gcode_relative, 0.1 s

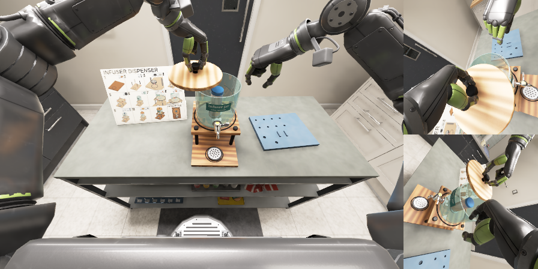R 517 -190 354, 25 -9 -96, 34 94 0, 22, tips 15 22 124, 15 72 126, 7 44 74, -10 40 66, -22 39 60. L 572 19 384, 0 1 -100, -65 76 1, 24, tips 15 -26 124, 24 -65 125, 6 -65 125, -10 -42 56, -22 -41 51. Base. Head 0 52. Camera 101 -3 603, 62 0 -79, 0 -100 0

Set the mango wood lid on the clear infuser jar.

T1 G91 G1 X0.0 Y0.0 Z0.0 A0.0 B0.0 C0.0 S22.0
T2 G91 G1 X0.0 Y0.0 Z0.0 A0.0 B0.0 C0.0 S9.2
M100 (base) 2.9 -20.1 0.0
